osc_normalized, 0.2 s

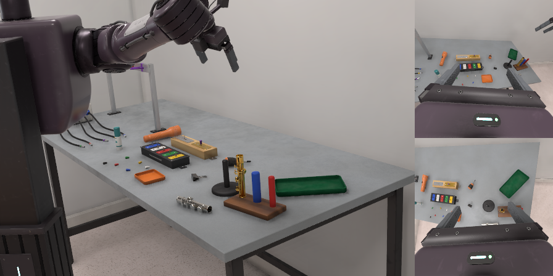R 291 -457 416, 49 -20 -85, -59 -79 -15, 110. L 450 83 437, 37 -83 -42, -89 -44 9, 110. Camera -1203 -632 654, 95 14 -29, 12 -99 -9

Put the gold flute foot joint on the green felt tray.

[0.000, 0.004, 0.101, 0.000, 0.000, 0.000, -1.00, 0.001, 0.000, 0.108, 0.000, 0.000, 0.000, -1.00]
